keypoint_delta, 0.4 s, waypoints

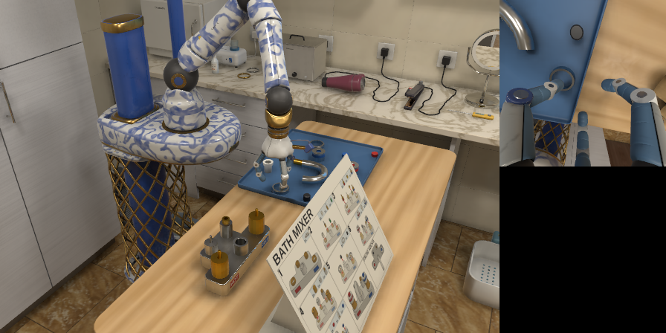R 70 735 1147, 0 100 1, -69 0 -73, 66, tips 0 -41 147, 35 20 146, -36 21 147. Base. Camera 810, -1 52 86, 100 2 0

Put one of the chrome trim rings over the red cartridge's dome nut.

R514534545486499511516500489t500500500i501500500m500500500 B500500500
